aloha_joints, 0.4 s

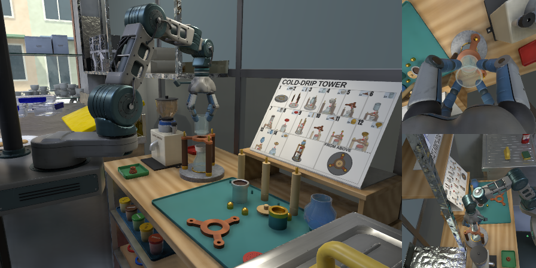R joints 26 -50 21 88 0 71 2, 584 91 1004, 0 0 -100, 93 37 0, 51, tips 0 -35 157, 36 0 157, 0 35 157, -35 0 157. Torso joints 583. Base. Camera 19 -871 1192, 49 84 -23, 86 -50 0
[0.459, -0.870, 0.368, 1.541, -0.006, 1.233, 0.033, 0.32, 0.000, -0.035, 0.157, 0.036, 0.000, 0.157, 0.000, 0.035, 0.157, -0.035, 0.000, 0.157, 0.583, 0.000, 0.000, 0.000]

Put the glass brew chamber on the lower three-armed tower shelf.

[0.466, -0.880, 0.389, 1.578, -0.005, 1.174, 0.035, 0.23, 0.000, -0.023, 0.152, 0.016, 0.000, 0.149, 0.000, 0.015, 0.149, -0.016, 0.000, 0.149, 0.584, 0.000, 0.000, 0.000]
